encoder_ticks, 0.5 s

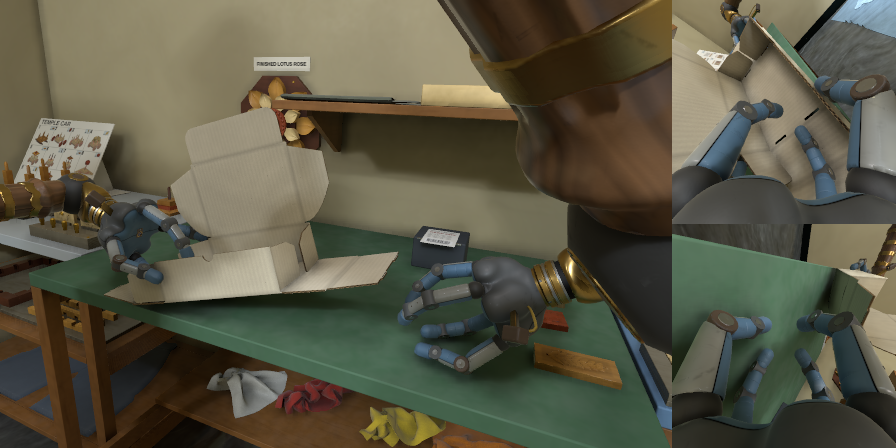R joints 60 45 -74 55 102 -88 -63, 665 -332 42, -1 85 -53, 67 40 62, 56, tips 0 -37 179, 38 0 179, 0 38 179, -38 0 179. L joints 58 23 -65 77 91 -85 -2, 630 105 74, 1 -94 -34, -100 0 -2, 148, tips 0 69 180, 15 0 178, -2 -99 179, -39 -1 178. Torso joints 413. Base. Camera 81 -422 360, 89 37 -27, 39 -92 4
2730,2562,1205,2671,3214,1048,1331,56,0,-37,179,38,0,179,0,38,179,-38,0,179,2712,2312,1307,2928,3086,1084,2025,148,0,69,180,15,0,178,-2,-99,179,-39,-1,178,413,0,0,2048

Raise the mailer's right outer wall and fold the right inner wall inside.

2739,2535,1178,2747,3199,1090,1387,56,0,-38,179,39,0,179,0,38,179,-38,0,179,2715,2314,1284,2951,3040,1102,2055,133,0,59,179,14,0,178,0,-83,182,-54,-4,181,414,0,0,2048
